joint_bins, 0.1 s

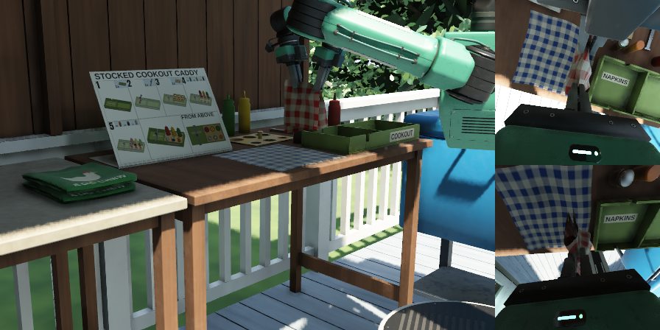R joints 104 22 -90 81 -63 101 -100, 589 -58 1019, -25 8 -97, -30 -96 0, 10. L joints 111 19 -90 111 -88 85 -105, 512 -29 1018, 32 -10 -94, -30 -96 0, 2. Torso joints 514. Base. Camera 83 1650 1142, 36 -91 -21, -93 -37 0

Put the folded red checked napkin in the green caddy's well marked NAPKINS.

128 133 128 135 128 127 131 14 128 125 129 128 128 128 130 0 128 128 128 128
